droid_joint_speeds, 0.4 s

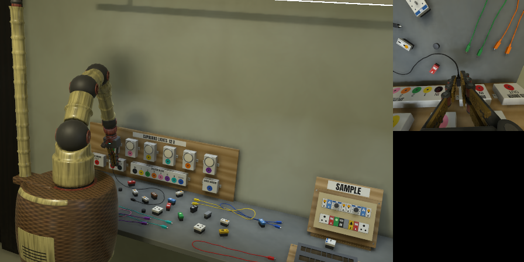R joints -21 43 29 70 -13 25 33, 720 244 137, 23 -1 -97, 1 100 -1, 11. Torso joints 433. Base. Camera -1093 -902 968, 91 32 -27, 35 -93 8

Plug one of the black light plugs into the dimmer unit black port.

[-0.06, 0.36, -0.09, -0.33, 0.00, 0.06, 0.06, 1.00, 0.000, 0.000, 0.000, 0.000]
